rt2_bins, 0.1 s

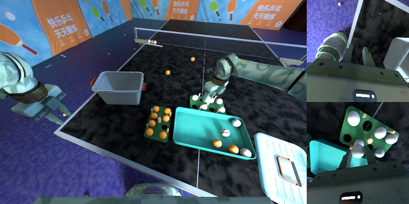R 571 -314 858, 0 1 -100, 43 -91 -1, 38. L 380 348 959, 0 0 -100, 97 -22 0, 30. Base. Head 0 50. Camera 172 0 1300, 64 0 -77, 0 -100 0

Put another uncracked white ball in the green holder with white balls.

0 142 123 124 128 128 137 171 128 128 128 128 128 128 186 128 128 128 128 128
